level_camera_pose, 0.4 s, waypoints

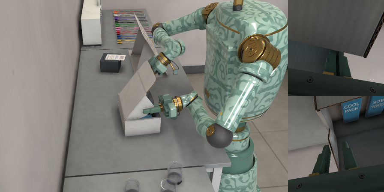R 1 703 1324, -70 70 -14, 18 -2 -98, 25. L 11 741 1118, -97 9 -24, 24 5 -97, 3. Base. Camera 856, 0 51 86, 100 -1 0
R500676581430570486518498402025 L503685530403509476524505403003 B500500500

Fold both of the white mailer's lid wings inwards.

R501663590457590489551514415054 L503686530403509476524506403004
